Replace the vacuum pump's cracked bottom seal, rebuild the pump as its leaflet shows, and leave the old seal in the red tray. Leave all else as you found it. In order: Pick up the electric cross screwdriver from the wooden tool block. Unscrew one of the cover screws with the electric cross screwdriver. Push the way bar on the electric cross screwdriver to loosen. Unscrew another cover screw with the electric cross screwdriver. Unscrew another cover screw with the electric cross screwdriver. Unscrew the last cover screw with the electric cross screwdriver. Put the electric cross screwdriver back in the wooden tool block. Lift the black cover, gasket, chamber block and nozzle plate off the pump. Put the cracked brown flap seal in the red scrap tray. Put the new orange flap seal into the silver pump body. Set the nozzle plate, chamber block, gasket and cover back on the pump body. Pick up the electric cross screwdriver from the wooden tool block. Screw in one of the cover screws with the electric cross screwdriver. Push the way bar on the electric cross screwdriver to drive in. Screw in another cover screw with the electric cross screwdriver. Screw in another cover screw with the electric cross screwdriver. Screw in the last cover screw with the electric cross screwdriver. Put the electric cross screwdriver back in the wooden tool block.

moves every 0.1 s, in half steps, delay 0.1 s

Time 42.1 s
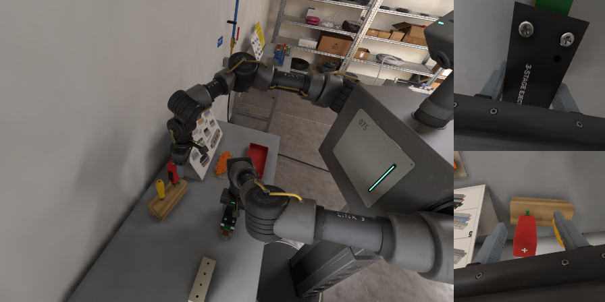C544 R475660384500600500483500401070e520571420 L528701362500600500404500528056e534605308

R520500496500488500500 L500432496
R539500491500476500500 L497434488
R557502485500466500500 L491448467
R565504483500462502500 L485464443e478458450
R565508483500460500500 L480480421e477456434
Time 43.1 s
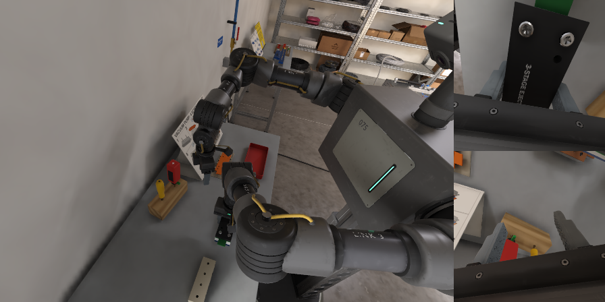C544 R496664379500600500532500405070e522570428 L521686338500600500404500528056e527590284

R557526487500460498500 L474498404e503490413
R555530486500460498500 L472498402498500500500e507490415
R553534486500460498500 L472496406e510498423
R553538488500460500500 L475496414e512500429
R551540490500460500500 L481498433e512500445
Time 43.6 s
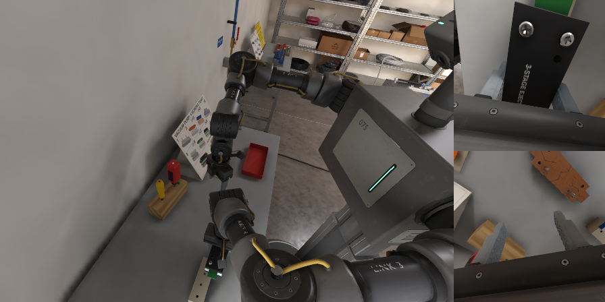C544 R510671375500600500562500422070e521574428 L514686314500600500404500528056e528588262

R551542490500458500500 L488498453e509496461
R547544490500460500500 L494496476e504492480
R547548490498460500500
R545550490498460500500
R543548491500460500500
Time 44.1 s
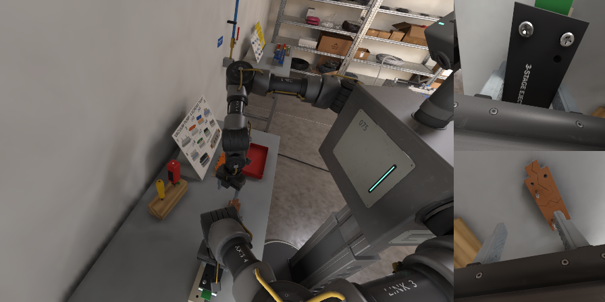C544 R522682372500600500585500448070e521581425 L511687303500600500404500528056e530588254

R537542489500466500500
R532534493500474500500e500524480 L502494500
R520518496500484500500
hold
hold
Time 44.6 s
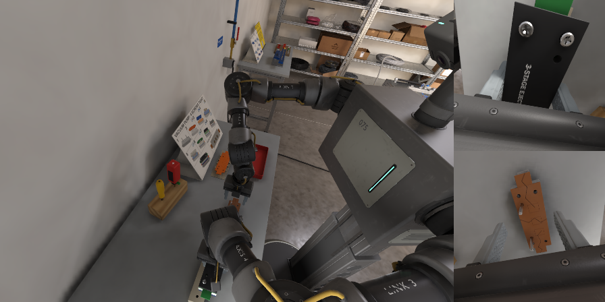C544 R530691370500600500596500472070e521588420 L511687303500600500404500528056e530588254

R500500502
hold
R499508492
R494522476
R491538465
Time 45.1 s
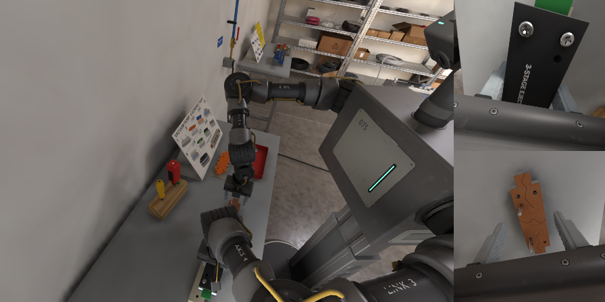C544 R530692370500600500596500472070e521588420 L511687303500600500404500528056e530588254

R489548461
R491550469
R494548480
R497542492
R500536498
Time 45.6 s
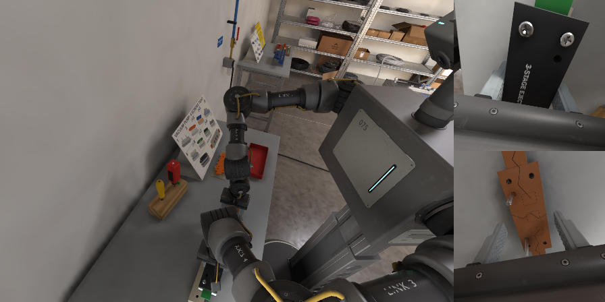C544 R528703362500600500596500472070e522598412 L511687303500600500404500528056e530588254

R502526500500502500495e503516492
R502514500
R502506500500500500495
R500500500498500502495
R502500500500500502495
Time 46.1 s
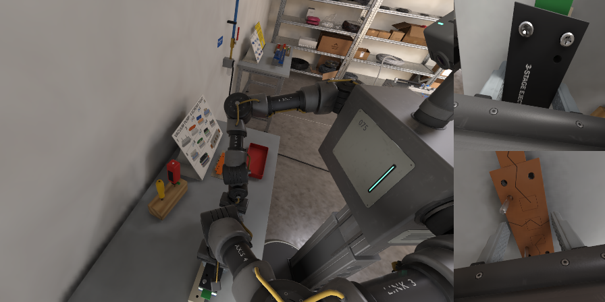C544 R528709362501600500596500472062e522602410 L511687303500600500404500528056e530588254

R502500500500500500495
R502500500500500500495
hold
hold
R500480500500500500495
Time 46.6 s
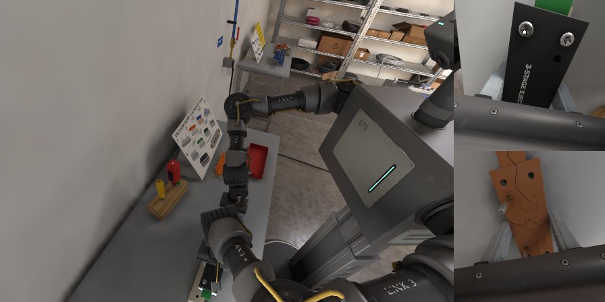C544 R528709362500600500596500472056e523602410 L511687303500600500404500528056e530588254

R500458500
R500438500
R502436502
R502436506e491446513
R507440511
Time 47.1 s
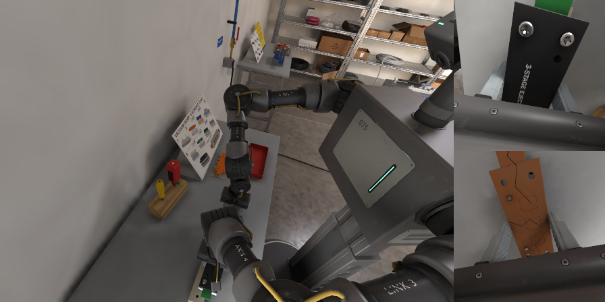C544 R528698362500600500596500472055e521595412 L511687303500600500404500528056e530588254

R517452533
R529470560
R541488587
R550502602
R555508612e522502601
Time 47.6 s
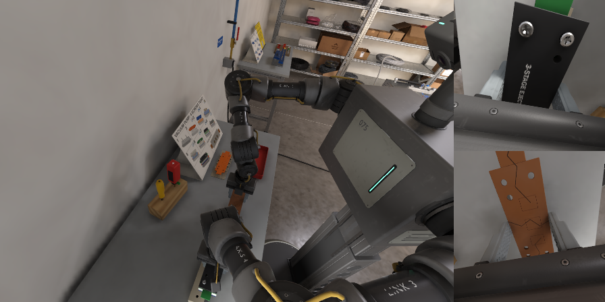C544 R532689372500600500596500472055e521587423 L511687303500600500404500528056e530588254

R555510612
R553508608
R553510608e556526620
R553508610e571528629
R555510610e587530633
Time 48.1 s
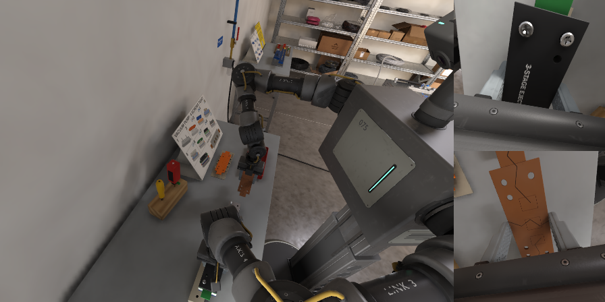C544 R545692400500600500596500472055e530590450 L511687303500600500404500528056e530588254

R553508606e596522623
R548508599
R536506577
R526504552
R514500525
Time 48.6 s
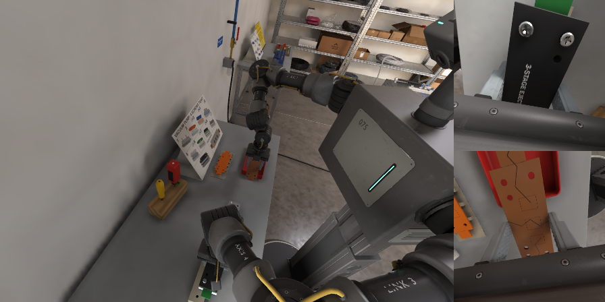C544 R557694426500600500596500472055e552594478 L511687304500600500404500528056e530588254

hold
hold
hold
hold
hold
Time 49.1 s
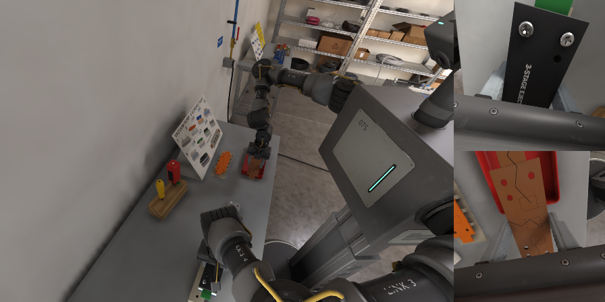C544 R558694428500600500596500472055e555594482 L511687303500600500404500528056e530588254

R508506519
R513514543
R524522572
R531528590
R534532602
